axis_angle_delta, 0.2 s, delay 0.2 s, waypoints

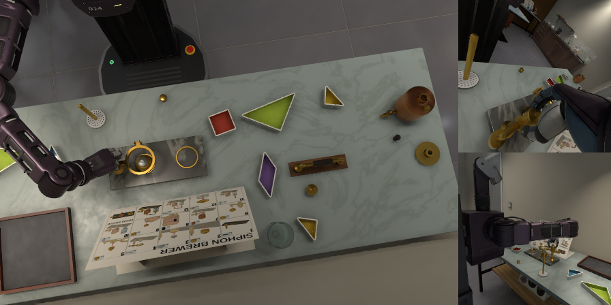R 534 -72 132, 0 0 -100, -50 87 1, 31, tips 13 17 104, 20 61 105, 6 61 105, -8 34 55, -18 33 50. Base. Camera 759 234 1266, -17 3 -98, 16 99 0

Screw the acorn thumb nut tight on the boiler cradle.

position: 0.0 0.0 0.0; rotation: -0.54 -0.20 -0.82 0.9; gripper: 0.9; thumb: 0.0 0.5 0.0; index: 0.0 -0.6 0.0; middle: 0.0 -0.4 0.0; ring: 0.0 0.0 0.0; little: 0.0 0.0 0.0
base: 0.0 -0.1 0.0
